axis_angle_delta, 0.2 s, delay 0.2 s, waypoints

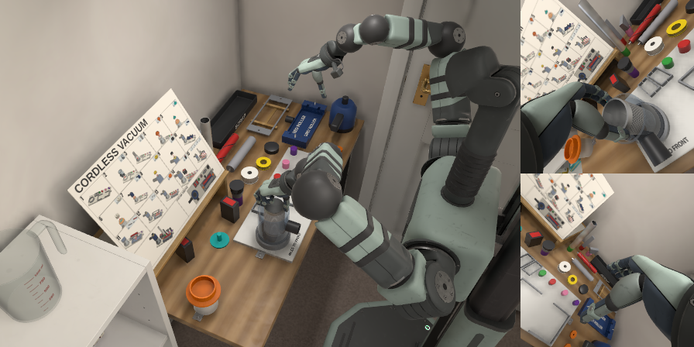R 487 -255 361, 0 0 -100, 100 0 0, 81, tips 13 -10 103, 18 89 104, 3 90 105, -11 90 102. L 475 10 159, -1 0 -100, -100 -1 1, 53, tips 13 -2 105, 20 -68 105, 5 -68 105, -9 -36 47. Base. Camera 174 751 1092, 29 -64 -71, -91 -41 0

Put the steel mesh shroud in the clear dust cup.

right position: 0.0 0.0 0.0; rotation: -0.64 -0.72 0.29 0.1
left position: 0.3 -0.2 -0.3; rotation: 0.91 0.42 0.00 2.1; gripper: 3.9; thumb: 0.0 -0.9 0.0; index: -0.1 0.5 0.0; middle: 0.0 0.4 -0.1; ring: 0.0 0.0 0.0
